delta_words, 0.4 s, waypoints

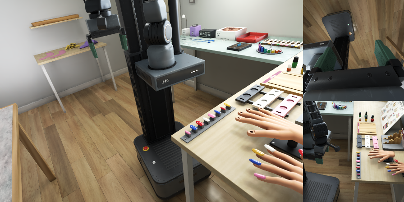R -166 144 615, 0 100 0, -91 0 -41, 94. Base. Camera 1271, -8 51 85, 99 15 0

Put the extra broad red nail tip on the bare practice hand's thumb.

R right 65 down 34 near 17 ccw 2 close 40 B500500500
